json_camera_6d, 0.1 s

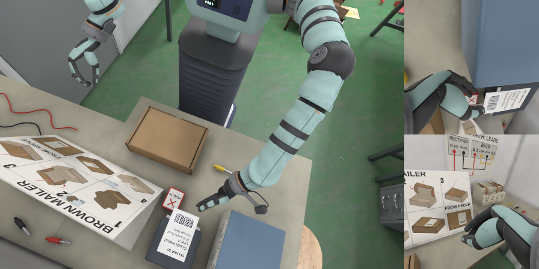R -312 -148 586, 12 86 49, -94 26 -21, 6, tips 12 30 104, 18 49 105, 4 48 105. L -1 207 590, -89 42 -17, 4 -28 -96, 28, tips 13 -19 104, 18 -60 105, 4 -60 105. Base. Camera 1552, 10 -42 -90
{"right": {"position": [-0.312, -0.148, 0.586], "rotation": [0.310, 0.434, -0.846, -0.943, 0.255, -0.214], "gripper": 0.006, "thumb": [0.012, 0.030, 0.104], "index": [0.018, 0.049, 0.105], "middle": [0.004, 0.048, 0.105]}, "left": {"position": [-0.001, 0.207, 0.590], "rotation": [0.454, 0.860, -0.235, 0.042, -0.284, -0.958], "gripper": 0.028, "thumb": [0.013, -0.019, 0.104], "index": [0.018, -0.060, 0.105], "middle": [0.004, -0.060, 0.105]}, "base": [0.000, 0.000, 0.000]}

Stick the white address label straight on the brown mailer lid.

{"right": {"position": [-0.312, -0.148, 0.586], "rotation": [0.310, 0.435, -0.846, -0.943, 0.255, -0.214], "gripper": 0.006, "thumb": [0.012, 0.030, 0.104], "index": [0.017, 0.049, 0.105], "middle": [0.004, 0.048, 0.105]}, "left": {"position": [-0.009, 0.211, 0.590], "rotation": [0.454, 0.859, -0.236, 0.042, -0.285, -0.958], "gripper": 0.028, "thumb": [0.013, -0.019, 0.105], "index": [0.018, -0.059, 0.105], "middle": [0.004, -0.060, 0.105]}, "base": [0.000, 0.000, 0.000]}
